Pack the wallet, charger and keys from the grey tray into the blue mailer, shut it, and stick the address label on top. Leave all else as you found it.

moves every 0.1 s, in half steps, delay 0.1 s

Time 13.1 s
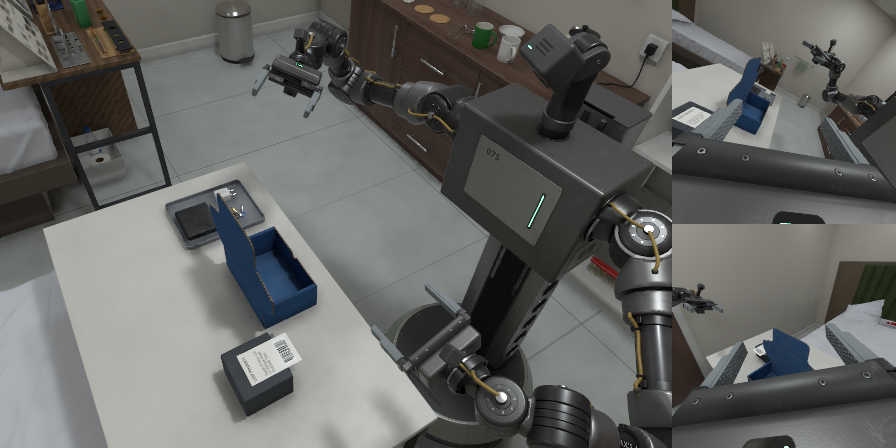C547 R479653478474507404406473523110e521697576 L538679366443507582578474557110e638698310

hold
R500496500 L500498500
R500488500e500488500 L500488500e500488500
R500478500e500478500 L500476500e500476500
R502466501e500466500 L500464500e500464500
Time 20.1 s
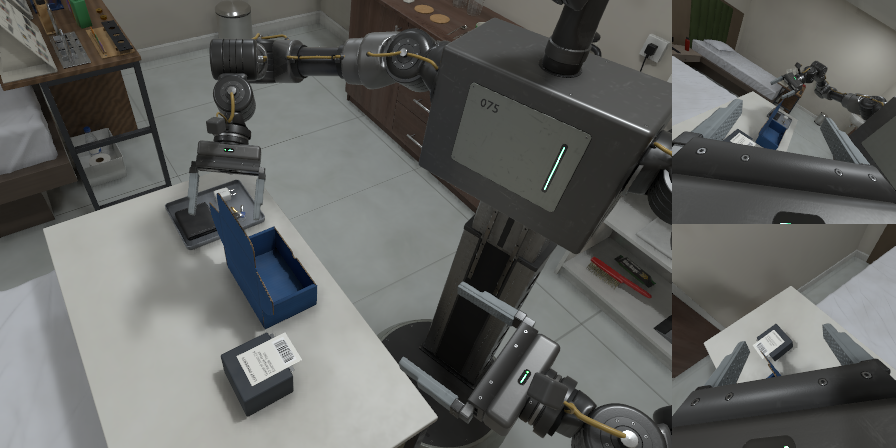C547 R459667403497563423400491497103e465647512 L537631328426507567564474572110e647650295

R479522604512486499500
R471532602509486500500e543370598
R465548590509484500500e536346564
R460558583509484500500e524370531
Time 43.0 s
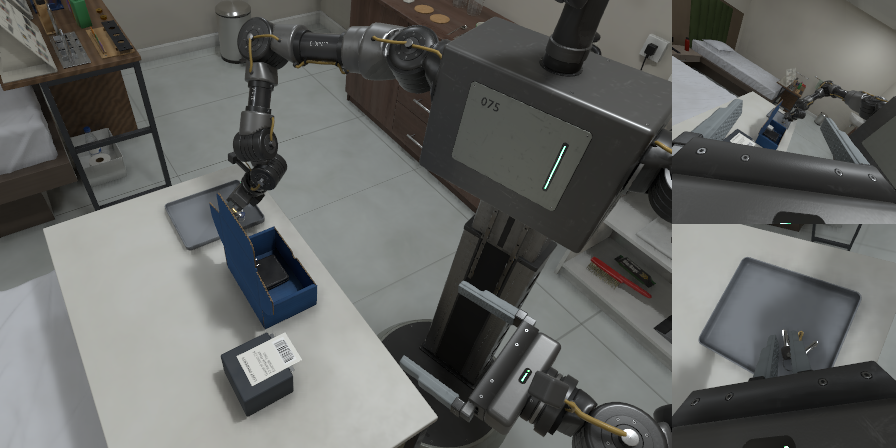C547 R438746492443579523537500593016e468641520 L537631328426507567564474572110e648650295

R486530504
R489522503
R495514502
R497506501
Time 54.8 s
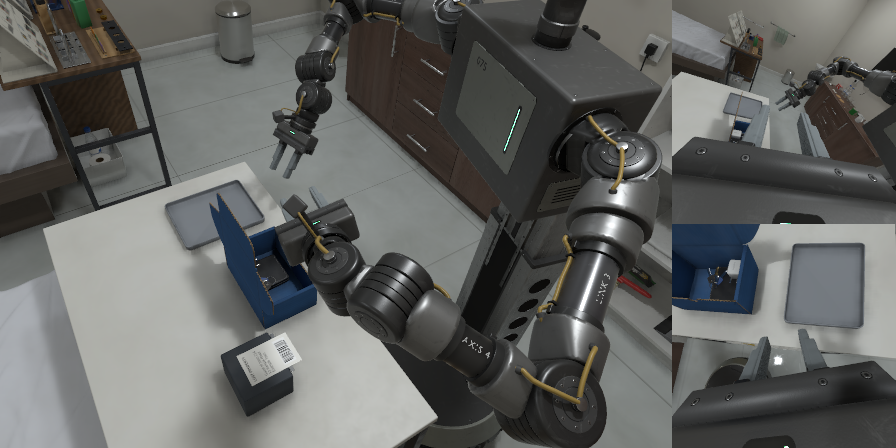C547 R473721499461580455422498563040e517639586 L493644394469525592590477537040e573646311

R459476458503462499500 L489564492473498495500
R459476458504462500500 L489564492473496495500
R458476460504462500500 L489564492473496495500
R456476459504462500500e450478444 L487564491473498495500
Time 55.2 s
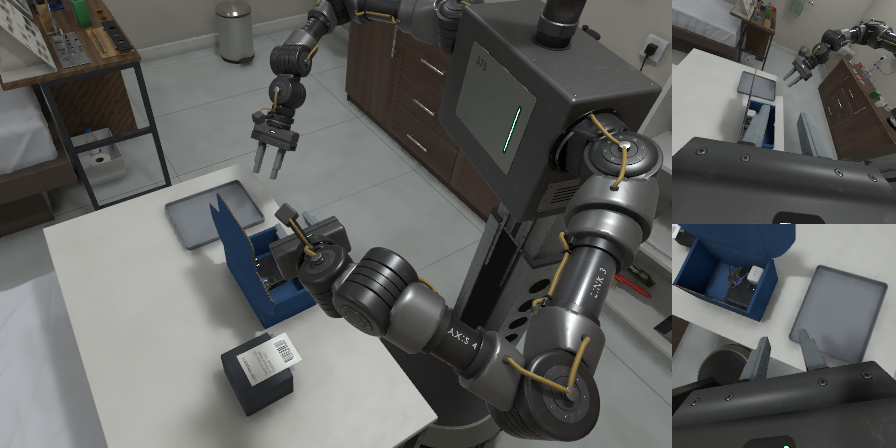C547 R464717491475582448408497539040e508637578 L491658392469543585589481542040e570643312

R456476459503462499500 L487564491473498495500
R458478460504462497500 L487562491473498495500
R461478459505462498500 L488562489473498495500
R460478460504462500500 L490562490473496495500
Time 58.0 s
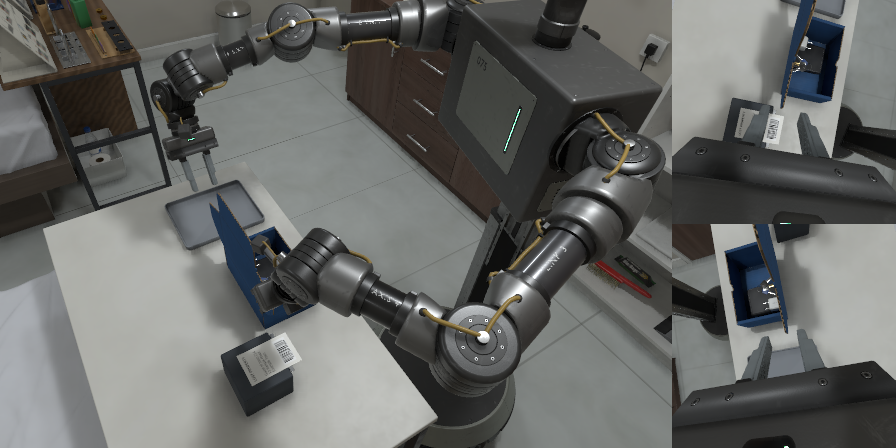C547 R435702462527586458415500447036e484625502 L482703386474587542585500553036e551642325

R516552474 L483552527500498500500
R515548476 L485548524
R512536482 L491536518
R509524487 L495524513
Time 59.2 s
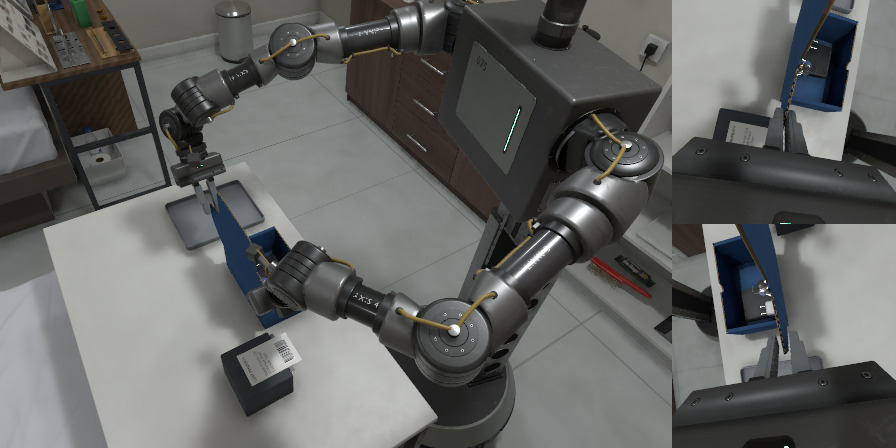C547 R439715455528587458416500445009e485633498 L478715393474587542584499554003e548649332

hold
hold
R504502502500504500500 L502500501500494500500
R505502503501512498500 L505500503500488500500
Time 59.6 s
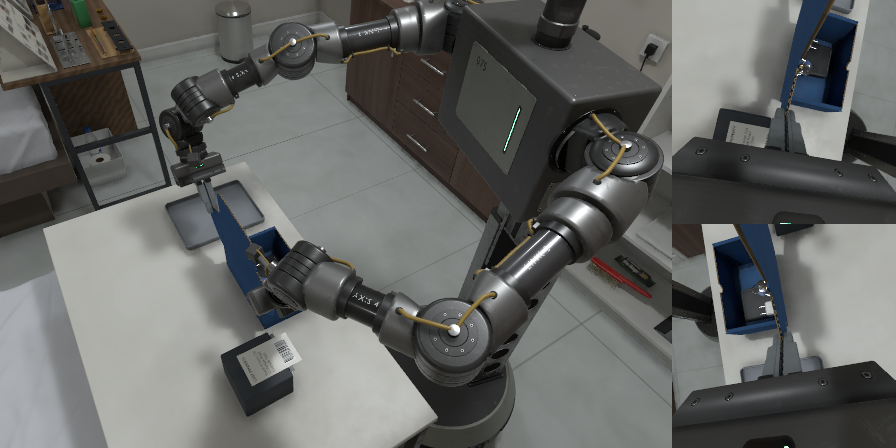C547 R438715455527587458416500446002e485633498 L478715393474587542584499554002e548649332

R511502506501520498500e490484558 L508500506500480500500
R512502507500526500500e489484585 L510500507502474501500
R517502507498532499500 L510500510502468501500
R519502508499536497500 L510500512500464500500
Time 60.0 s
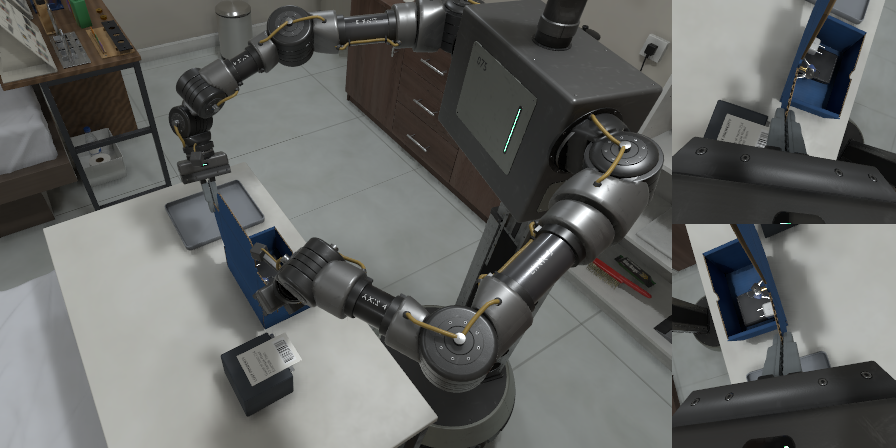C547 R440715456520587455409500460002e483630509 L479715394467587537575500566002e549651331

R520502506499538497500 L510500512500462500500
R519502503499538497500 L509500514502464501500
R519502503498538499500e513528570 L510500515500464500500
R520502501498538499500 L509500516500462500500
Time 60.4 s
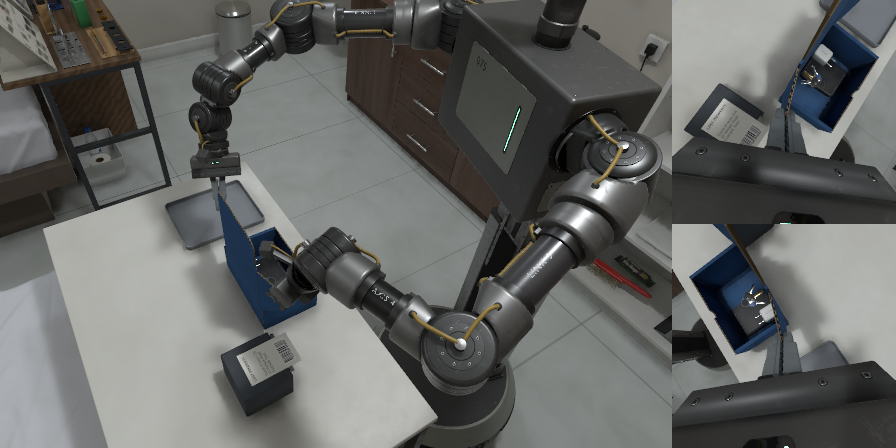C547 R444715457507587452401500486002e484632527 L482715396458586527555500584002e551654331

R518502500498538499500 L507500517501462498500
R519500499499538497500 L506500519501462498500
R517500498499538497500 L504502518501462498500
R518500496498538499500 L504502518501464498500e467490537
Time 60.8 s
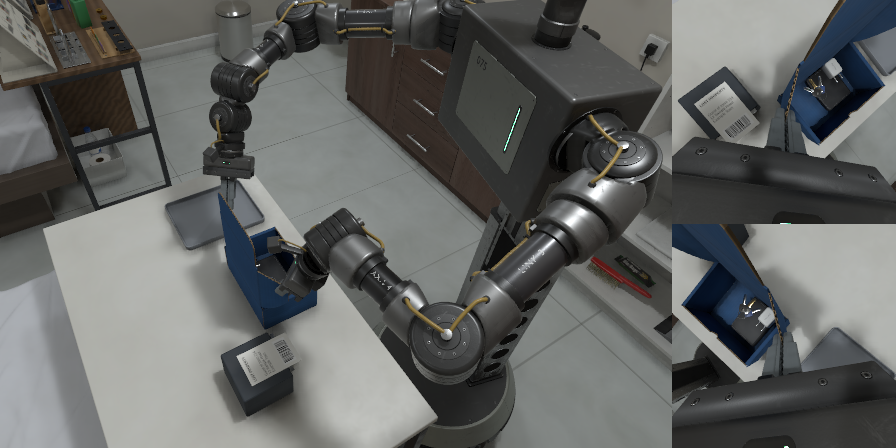C547 R447715457493587451401500514002e487636538 L483715400452586515530500596002e548656335

R517500493498538499500 L502502517500464500500e460474540
R517500493498538499500 L501502519501464498500e455464546
R515500492498538499500 L501500519501464498500e455464551
R516500491498536499500 L500500518501464498500e456464558
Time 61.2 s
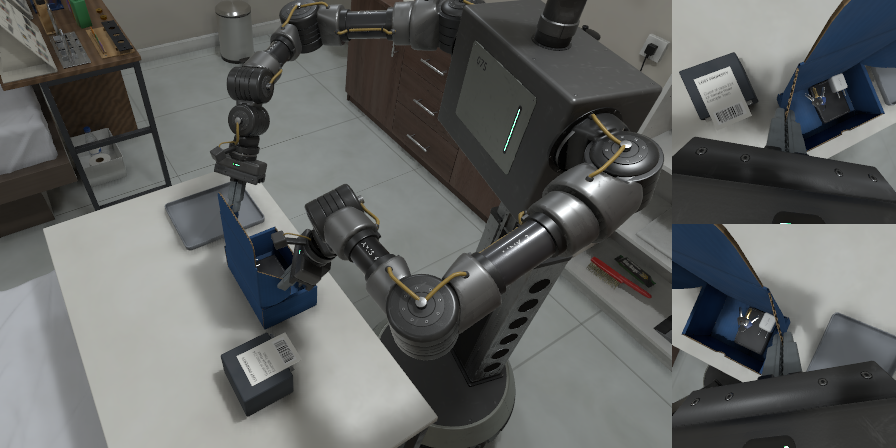C547 R451715456479587455409500541002e488639543 L484715403450586502503500600002e540652344

R515500490498536499500 L498500517500464500500e457462563
R515500490500536500500 L497502519500464500500e460462567
R516500488499538502500 L497502519500462500500e460452571
R515502485499538502500 L497500519500462500500e462446575
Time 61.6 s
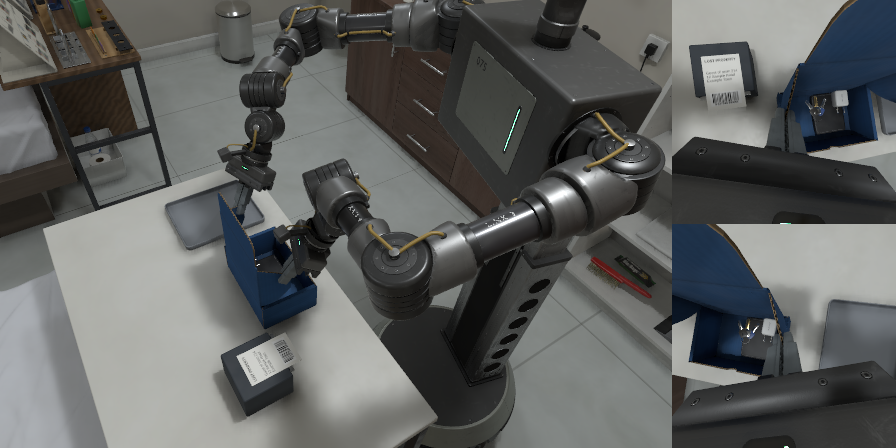C547 R454715455468587462424500565002e488641541 L483715407451586488476500597002e531644356

R514502487497536501500 L498502517499464502500e468446578
R514504487497536501500 L498502517499464502528e473450581
R516504488495534504500 L497504519497466505500e478458588
R517508489494532508500 L495504522494472511500e483466591
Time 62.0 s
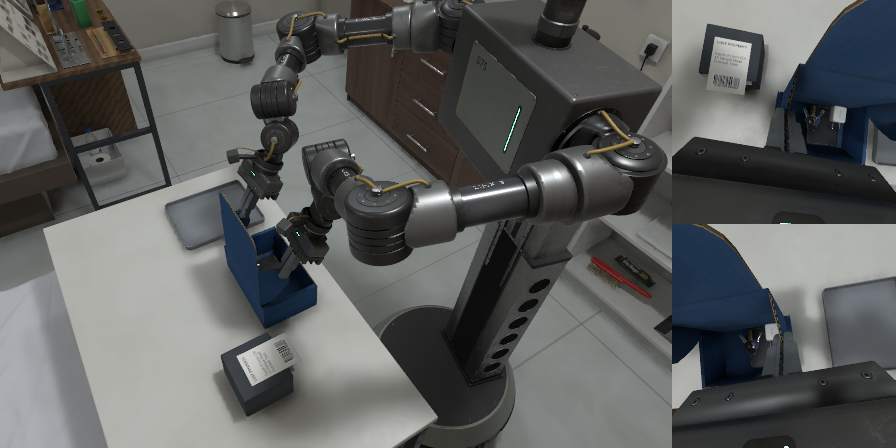C547 R456715453457585471444500583002e487643535 L483716410455586474450500587010e524634372

R514508494493522510500 L498502524493494512500e489466567
R513508500493510510500 L503502524494520511500e495472527
R512510502492504511500 L508502518495534509500e501490494
R512510502492500511500 L512504516496538507500e504506475
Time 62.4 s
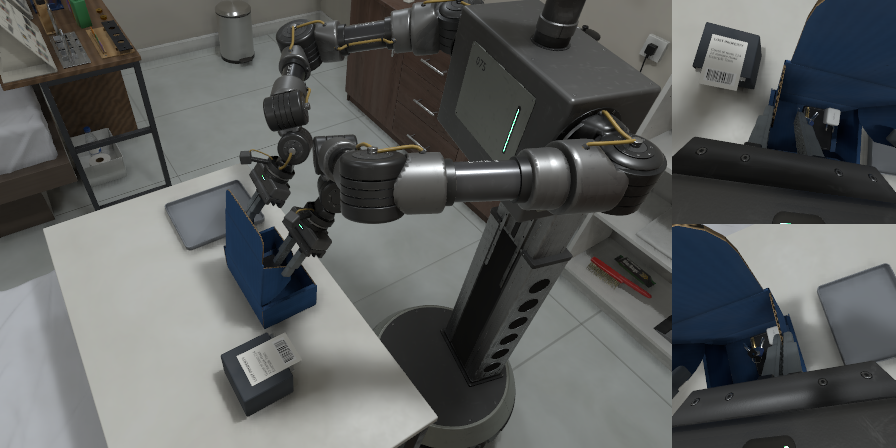C547 R459716452446580473456501590002e487647532 L482717415448581472452499587031e522627385

R512512502491498513500 L514506512497538505500e502504462
R512512504492498516500 L517508511498540504500
R512514507490500515500 L519508510498540499500
R514516508490500515500 L520510509500538496500
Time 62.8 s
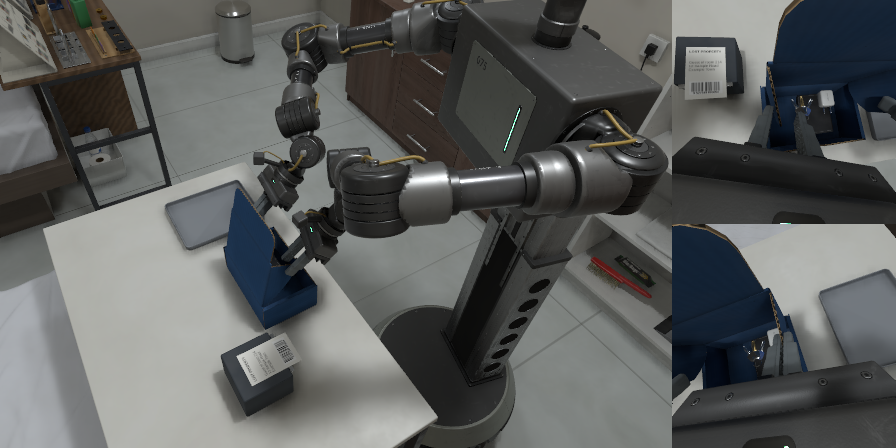C547 R461718453438571468456502590002e491652538 L486718417439578486477500597031e523627379

R512516507490498515500 L519510508501536494500
R512516507492498516500 L519510508502534492500
R512518502490498515500 L517510507501524494500
R511518506491496518500e501516489 L512512507
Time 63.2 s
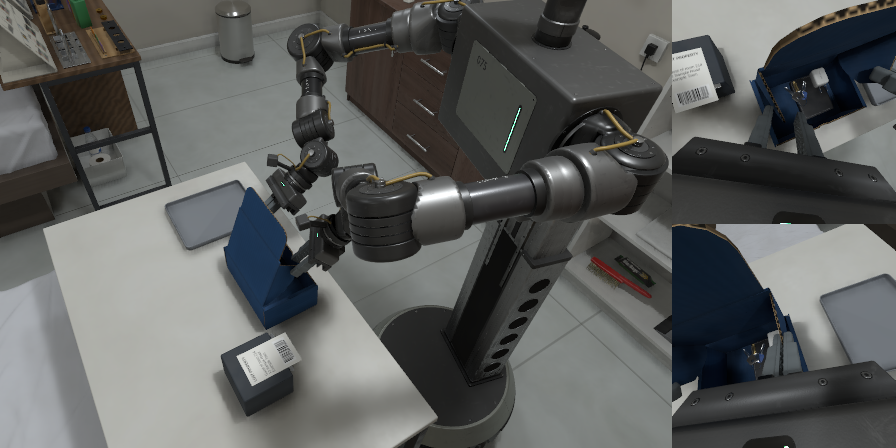C547 R463721454430561463456504590002e494655545 L490720419441581501502500600030e525627368

R508518506491496518500e505530482 L510514507501504498500
R509518509491496518500e511542479 L510516507501502498500
R509522509491496520500e524560481 L512518507
R510524507490498524500e537578486 L512522507
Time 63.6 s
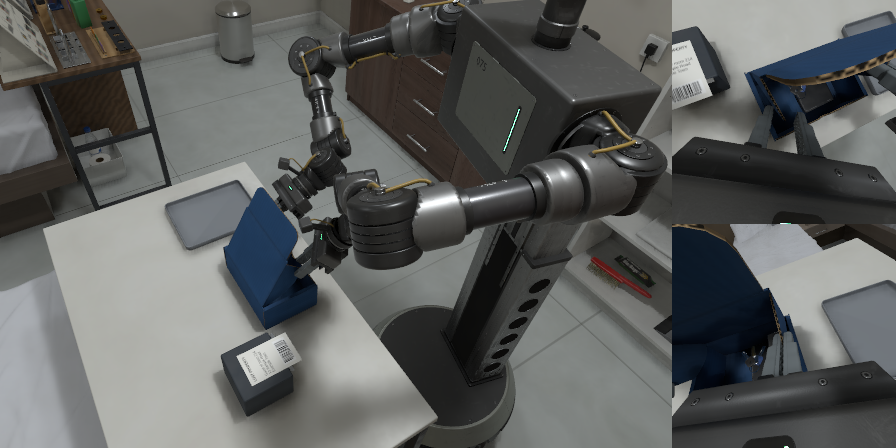C547 R465724455424548457454505588002e495661542 L492723420443582503505500600030e525629366

R510522507490498519500e540568494 L510518507
R507514504494498515500e530546498 L506512506
R504508502498498508500e516524500
hold
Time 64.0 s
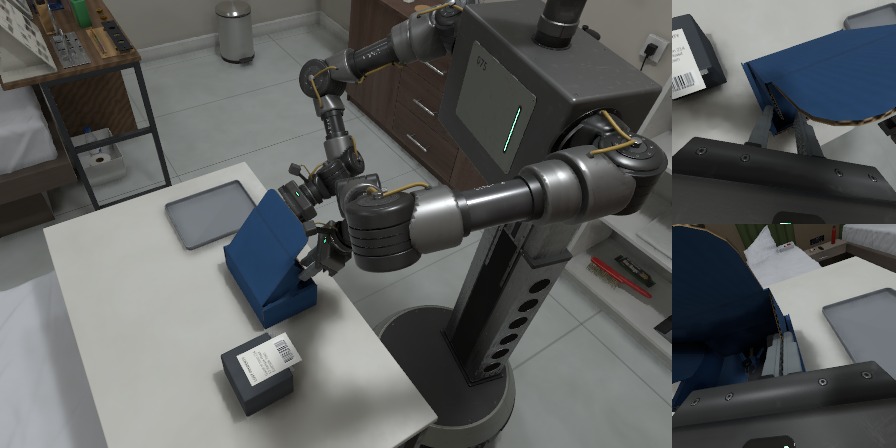C547 R466728457418535454452505588002e502674540 L494727421443582503505500600030e525632367

hold
hold
L512494499
L525488495
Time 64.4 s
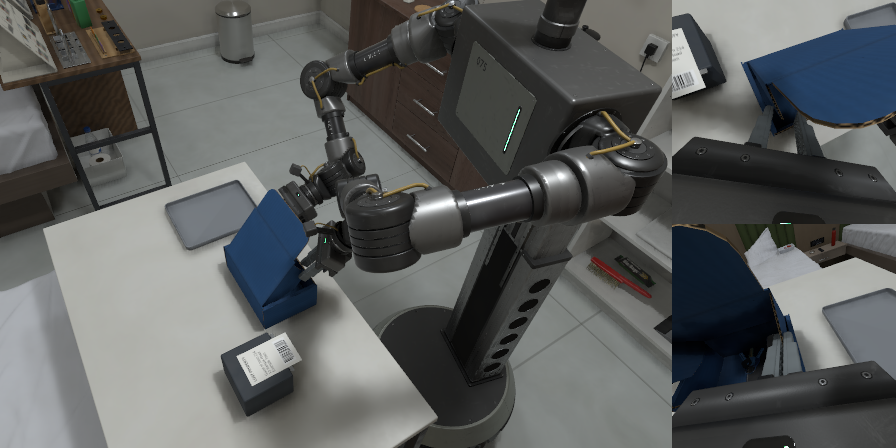C547 R466728457418534454452505588002e503675540 L494727421443582503505500600030e525633367

L545478488501504503500
L558470476500512504500
L554468463501522507500
L536468454502530510470e546490380
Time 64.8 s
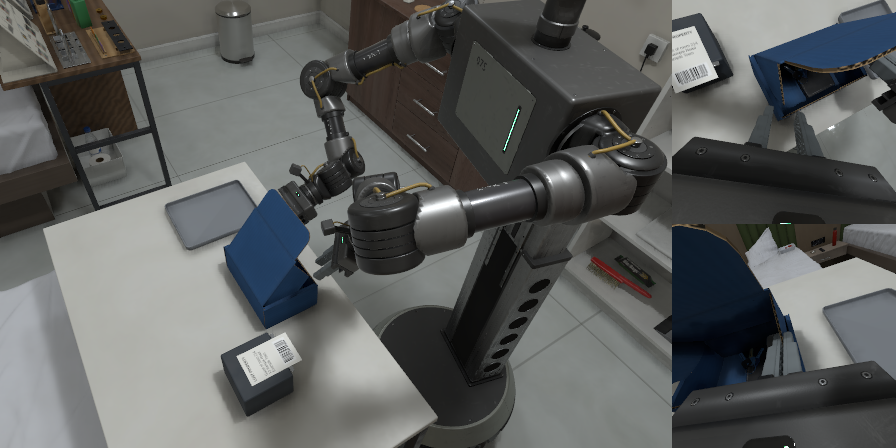C547 R466728457419534453452505587002e502674540 L504721418441580507511500599030e526630364

L506454458503536511500e568484355
L479436471503538511500e575476368
L457418486505538512500
L445412500505538512500
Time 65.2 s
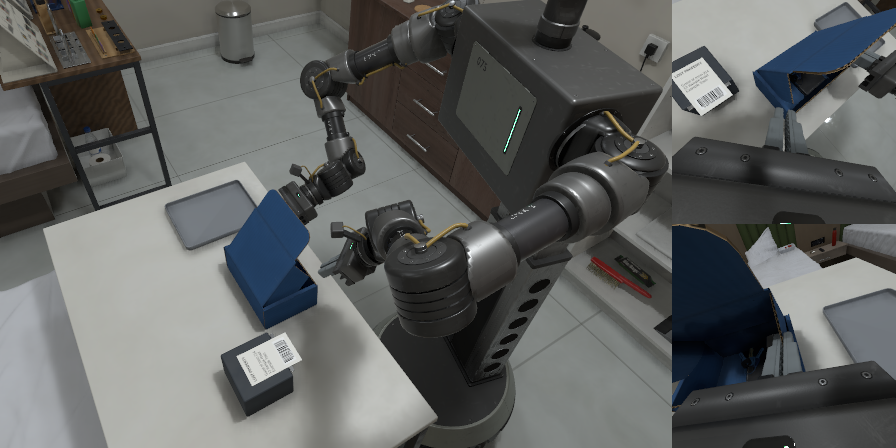C547 R466728457419534453452504588002e503674540 L504711410439576523535500594000e537626339

L438422523506534510500
L435440549505526507500
L442470575503514504500
L457498588e442498580
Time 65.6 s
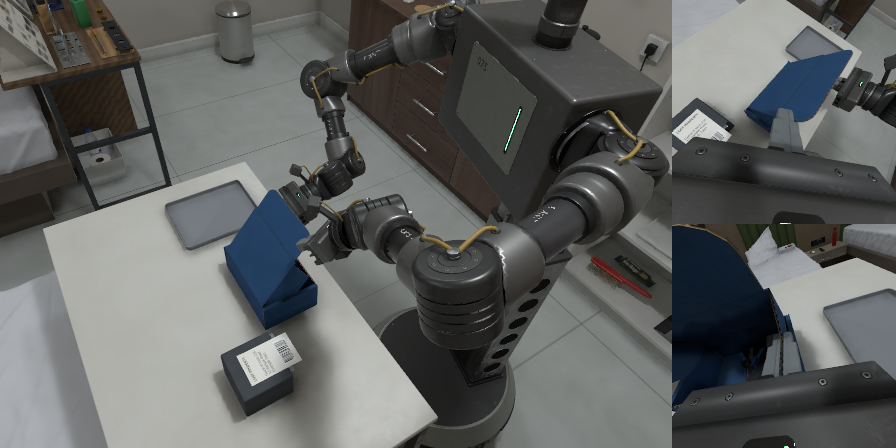C547 R466728457419534453452504587002e502674540 L491696417441571538554500584000e543619332

L488522578e453518570
L518536555e470530548
L533548531e486544526
L533554520e493550517
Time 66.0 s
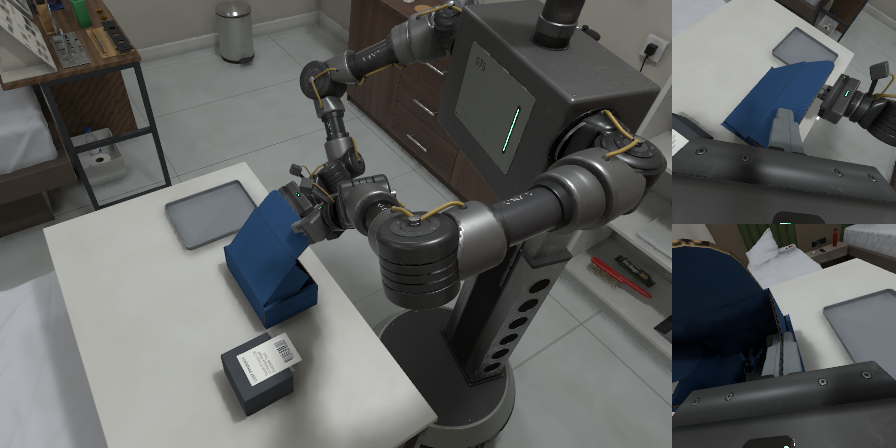C547 R466728457419534453451505587002e502675540 L490701431441571538555500584000e534622345

L523564512500502500500
L511566506
L502552501
L499530497
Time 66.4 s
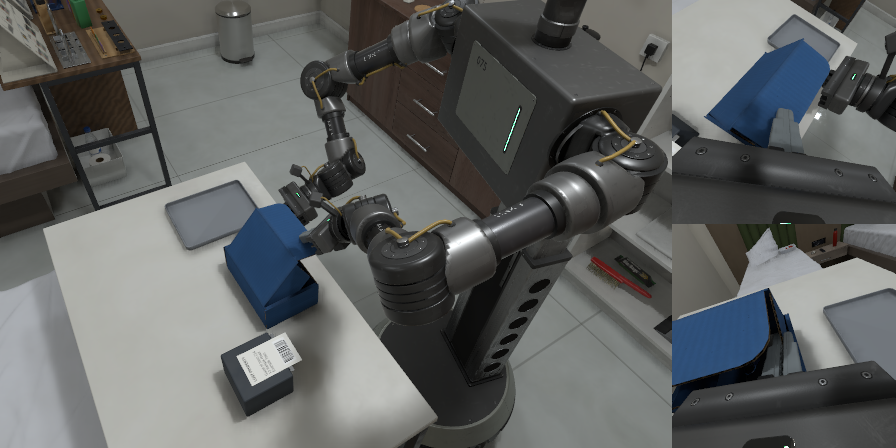C547 R466728457419534453451505587002e503675540 L493713433441570539555500583000e534633347

L499500497
L497474496
L486448488500504500500
L472436480502510501500
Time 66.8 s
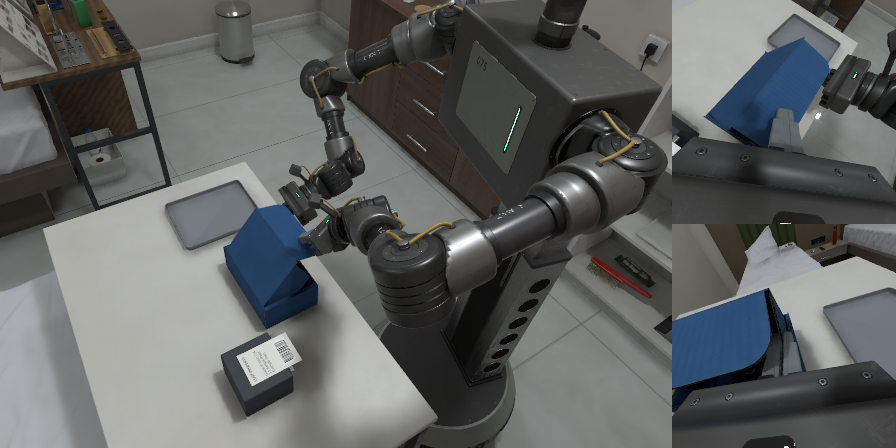C547 R466728457419535453452504587002e502674540 L493711433441571539556500583000e534634347

L456458472504520505500
L446492465508530506500e532502449
L440522459507532508500
L437538457507530508500
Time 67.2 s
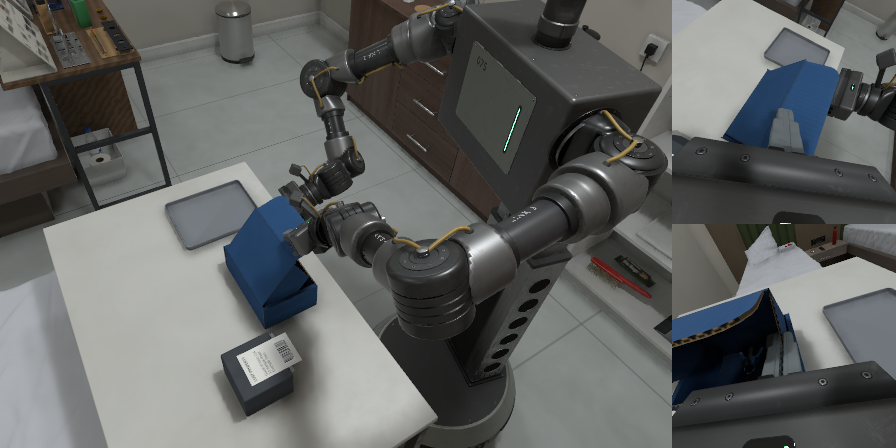C547 R466728457419535453452504587002e502674540 L483705427446567551568500573000e538628339

L446556465504518505500
R499500502499502502518 L460564472503508504500
L485552490
R500500500499500502500 L504534502500500500500
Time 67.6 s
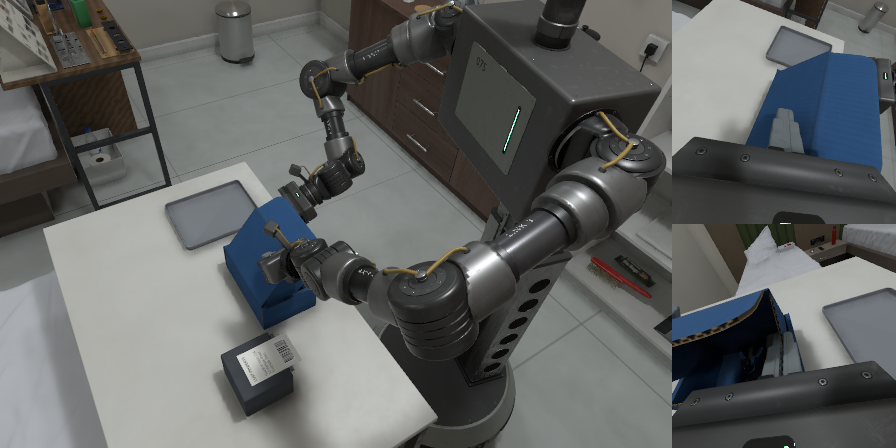C547 R466728457419535454452504588003e502674540 L473716420450564558576500565000e540637337

L509516505
R502500501
R511496506e511510513
R521492511e524520527
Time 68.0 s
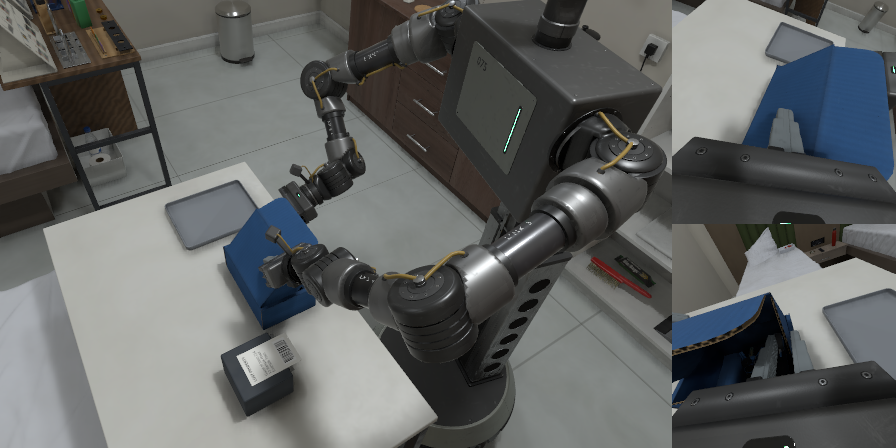C547 R467728457418534453452504588020e502675540 L474719421450564559576500565000e540640338

R538484522500498500500e538528543
R556476532500496500480e550530556
R569470532505488496500e551518570
R576466527508480493500
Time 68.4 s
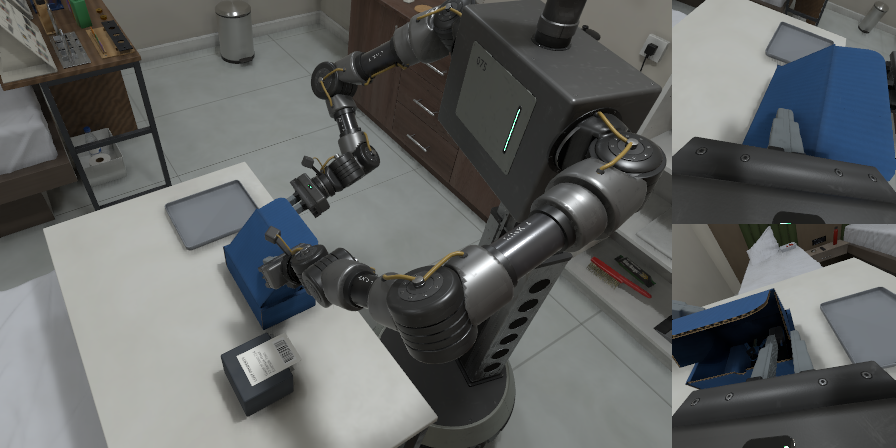C547 R476724462420536452450504586020e510680548 L474719421450564559576500565000e540640338

R577464516512472490500 L507506504
R576466506516468488500 L511510506
R568468482516468488500 L514514508
R562468460516468488500 L514512508
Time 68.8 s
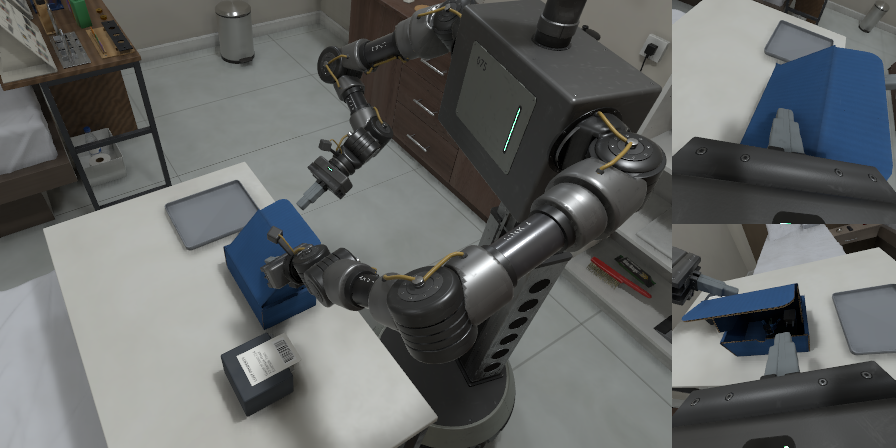C547 R491717465433546442434501575000e513675561 L475720422450564558576500565000e540641338

R549472438514470487500e436440463 L509508505
R536476428513474489500
R520484441511482492500e435434447
R514490462507488495500e457450466
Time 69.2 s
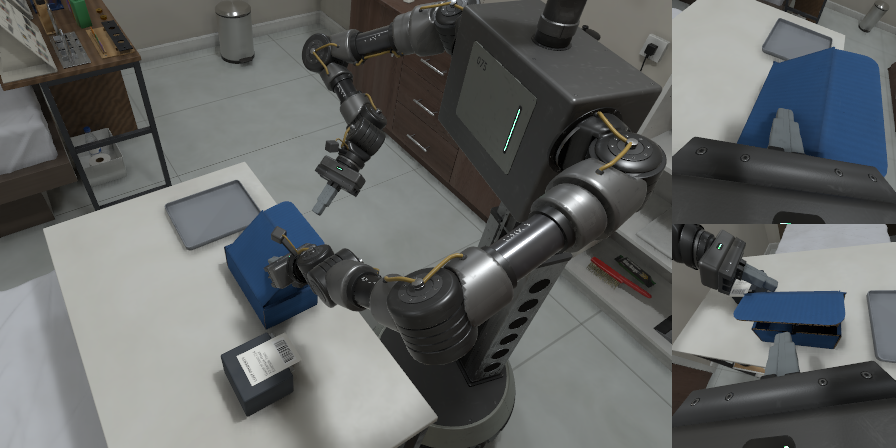C547 R500712452449556435421500561000e503665556 L477721423450564558576500565000e541642338

R507496483e477470483
R505498496501498498500e489486494
Re496492500
hold
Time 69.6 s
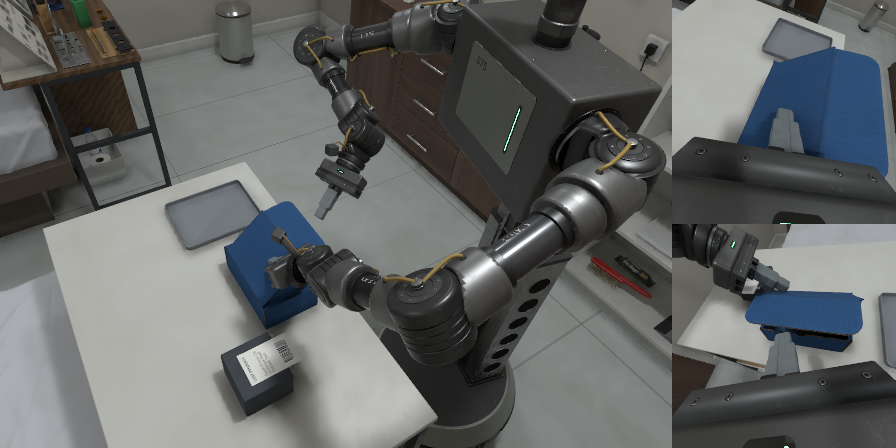C547 R502711449453559434419500559000e498659551 L476721423450564558576500565000e541642338

hold
hold
hold
R497500494
R492502489
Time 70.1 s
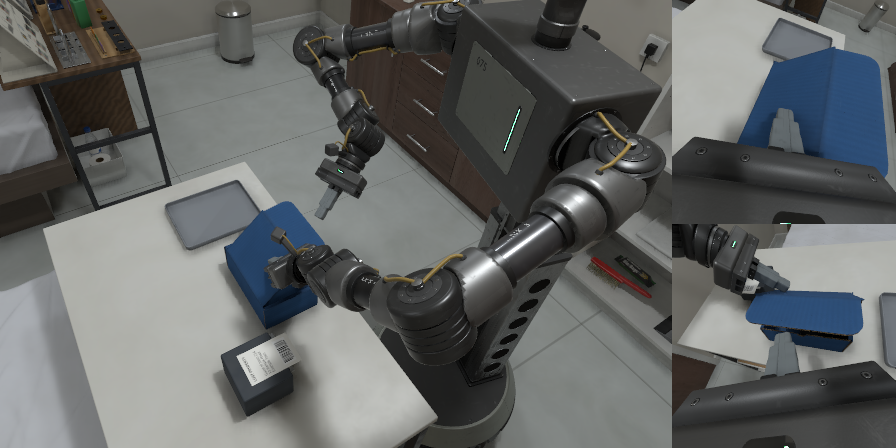C547 R502711449453559434419500558000e497658551 L476721423450564558576500565000e541642338

R486506479
R484508475
R484508478
R490510485
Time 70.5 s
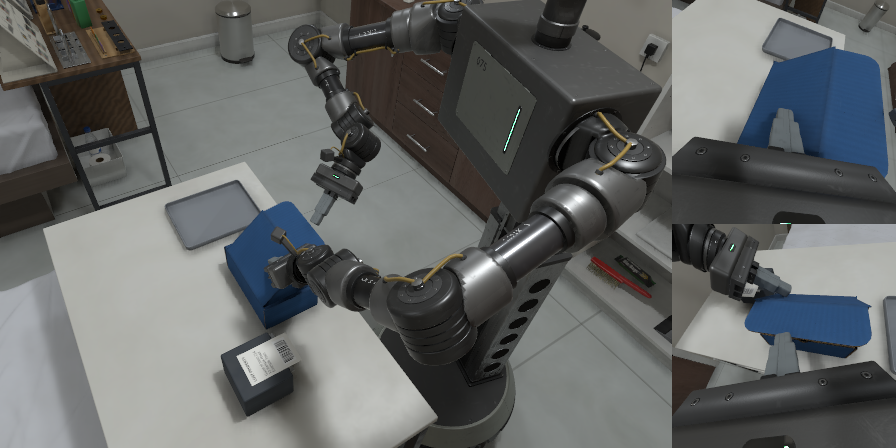C547 R499712444453559434419500558000e494656546 L476721423450564558576500565000e541642338

R496518495 L504504502
R498528499 L505508503
R496542498
R491552495 L505506503
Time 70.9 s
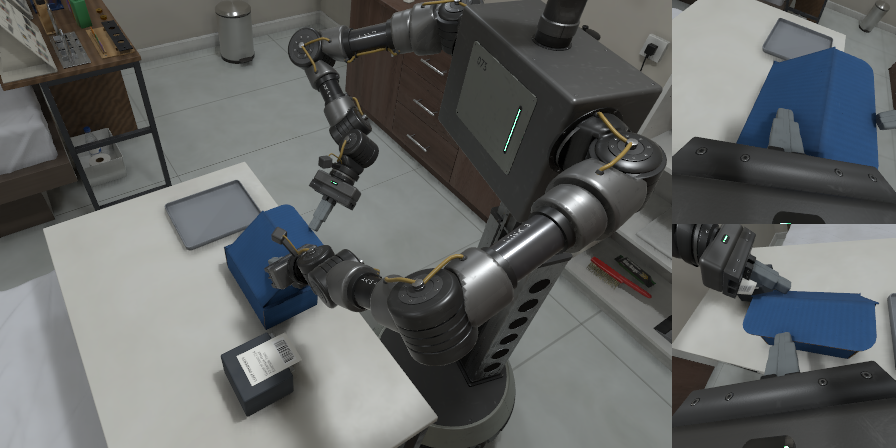C547 R498716444453559434419500558000e494657545 L477722423450564558576500565000e541642338

R483558489e519540499 L505506503
R476556485e514532494 L505506503
R469548481
R462540478
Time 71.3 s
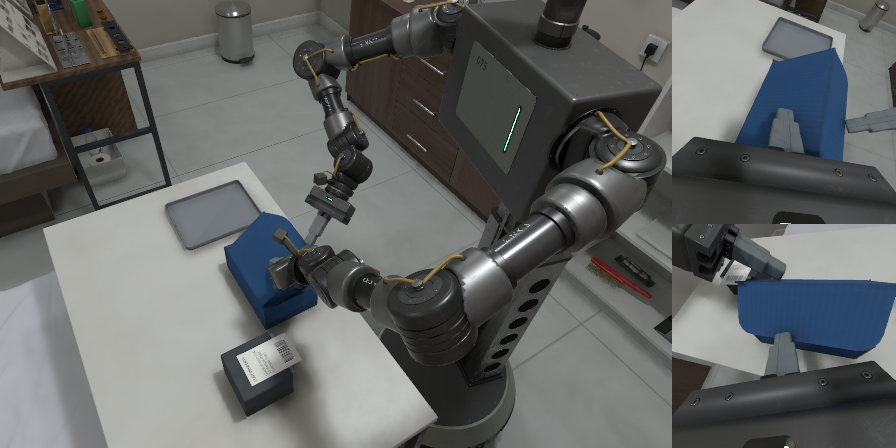C547 R495728442453559434419500558000e498664544 L477722423450564558576500565000e541643338

R464530478 L504504502
R473518483 L504504502
R482508491
hold
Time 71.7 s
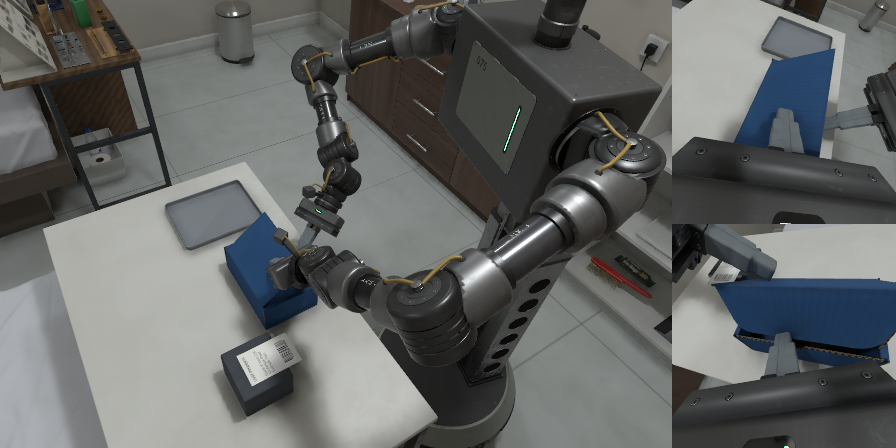C547 R489734438453559434419500558000e497665540 L477722423450564558576500565000e541643338

hold
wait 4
R498500499 L505506503
L511512506
R500502500 L514518508
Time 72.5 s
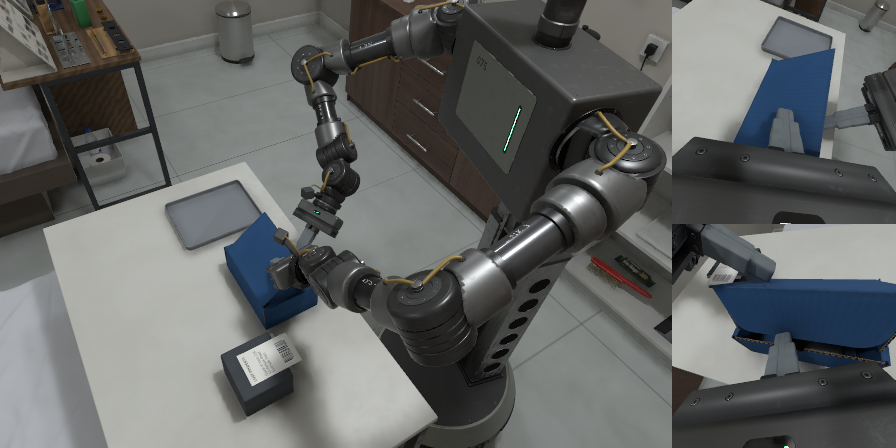C547 R489734438453559434419500558000e497665539 L478723423450564558576500565000e541643338

R502500501 L515522510
R502500501 L517528511
R503498504 L517530511
R513492509 L516534508e499520511
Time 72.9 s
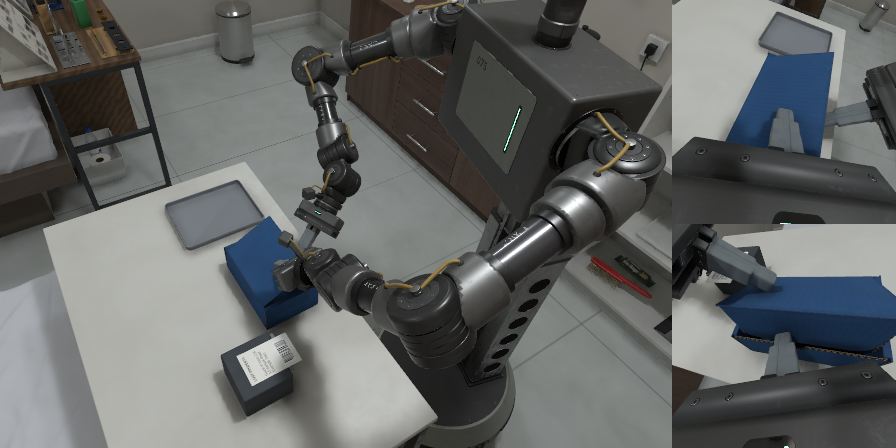C547 R490735438453559435419500558000e497666539 L480727425450564558576500565000e541646339

R526482516 L514534508e499518511
R540476526 L512534507e499518511
R554476535 L507526504e500516509
R550478534 L505520503
